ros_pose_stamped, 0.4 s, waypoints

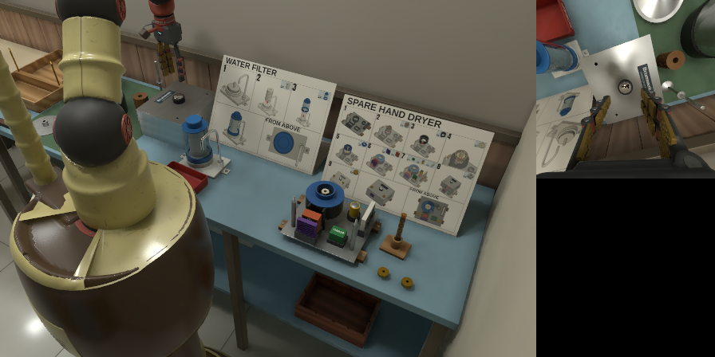R 574 506 223, 1 0 -100, 5 100 0, 62. Base. Camera -236 -666 969, 55 50 -67, 66 -75 -2
pose: {position: {x: 0.5735, y: 0.5059, z: 0.2228}, orientation: {x: 0.026, y: 1.000, z: -0.001, w: 0.003}}
gripper: {position: 0.0617}
base: {forward: 0.0000, left: 0.0000, turn_left: 0.000}

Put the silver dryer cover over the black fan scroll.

pose: {position: {x: 0.5712, y: 0.5041, z: 0.1332}, orientation: {x: 0.024, y: 1.000, z: -0.001, w: 0.004}}
base: {forward: 0.0000, left: 0.0002, turn_left: 0.000}
